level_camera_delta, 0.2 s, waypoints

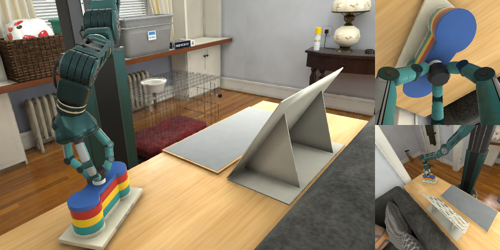R -231 363 615, 27 96 -7, 93 -28 -23, 32, tips 0 -24 151, 21 12 151, -20 12 151. Base. Camera 490, -2 38 92, 100 5 0

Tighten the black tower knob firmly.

R502499500501557500485t500512495i485491493m514492493 B500500500
